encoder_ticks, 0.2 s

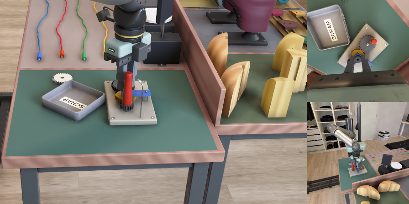R joints 54 60 72 102 -63 69 -95, 556 -71 63, 0 0 -100, 73 68 0, 21. Torso joints 453. Camera 426 -1066 642, 17 83 -53, 99 -15 8
2666,2735,2868,3209,1332,2829,963,21,453

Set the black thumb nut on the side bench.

2670,2745,2879,3209,1322,2839,848,0,453
